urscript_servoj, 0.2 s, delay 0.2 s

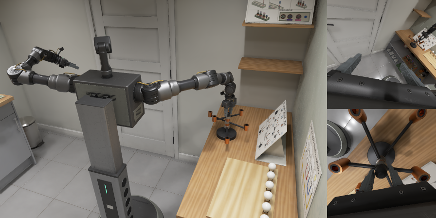R joints 96 51 -130 47 -64 27 -148, 540 -644 190, 0 0 -100, 86 -52 0, 40. L joints 66 110 -46 113 -49 43 -92, 389 507 519, 59 -59 -56, -64 -76 13, 110. Torso joints 872. Base. Camera -1117 -815 1186, 80 33 -50, 35 -94 -5
servoj([1.6673, 0.8888, -2.2697, 0.8125, -1.1255, 0.4629, -2.5913]) # right
rq_move(162) # right
servoj([1.1538, 1.9232, -0.8066, 1.9644, -0.8522, 0.7534, -1.6014]) # left
rq_move(0) # left
set_torso([0.872])
set_base([0.000, 0.000, 0.0000])

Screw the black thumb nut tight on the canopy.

servoj([1.6765, 0.8912, -2.2853, 0.8285, -1.1155, 0.4651, -2.6443]) # right
rq_move(204) # right
servoj([1.1536, 1.9237, -0.8064, 1.9632, -0.8523, 0.7546, -1.6021]) # left
set_base([0.000, 0.000, 0.0001])
